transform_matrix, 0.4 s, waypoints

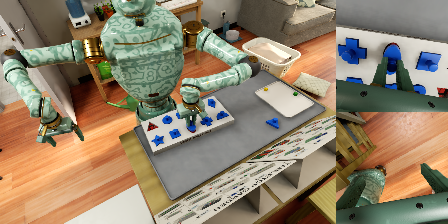R 439 -399 121, 0 0 -100, 1 -100 0, 110. L 433 147 77, 0 0 -100, 14 -99 0, 17. Base. Camera 1004 6 789, -68 5 -73, 17 98 -9
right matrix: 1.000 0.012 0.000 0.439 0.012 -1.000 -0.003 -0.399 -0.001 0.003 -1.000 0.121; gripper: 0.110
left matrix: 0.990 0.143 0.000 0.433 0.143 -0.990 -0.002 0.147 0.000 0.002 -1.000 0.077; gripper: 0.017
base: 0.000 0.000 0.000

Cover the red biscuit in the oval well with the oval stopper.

right matrix: 1.000 0.012 -0.001 0.439 0.012 -1.000 -0.003 -0.399 -0.001 0.003 -1.000 0.121
left matrix: 0.990 0.143 0.000 0.434 0.143 -0.990 -0.002 0.148 0.000 0.002 -1.000 0.065; gripper: 0.000
